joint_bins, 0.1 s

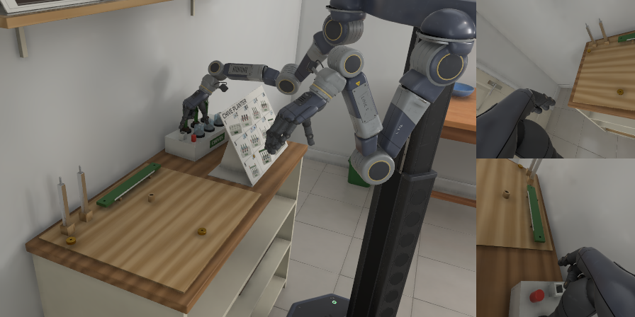R joints 68 46 -33 42 56 -65 -65, 473 -583 152, 0 0 -100, 99 16 0, 72, tips 15 -12 123, 16 105 124, 6 44 75, -9 40 66, -22 39 59. L joints -13 26 1 126 -8 -116 5, 428 145 385, 0 0 -100, -100 0 0, 96, tips 15 12 123, 21 -106 124, 4 -106 125, -13 -107 122, -28 -104 102. Torso joints 835. Base. Camera 924 1025 835, -34 -83 -45, -93 35 5

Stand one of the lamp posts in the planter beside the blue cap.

127 128 128 127 128 129 129 191 128 128 128 128 128 128 128 128 128 128 128 128 128 128 128 129 128 129 127 129 129 127 255 128 128 128 128 128 128 128 128 128 128 128 128 128 128 128 128 131 129 129
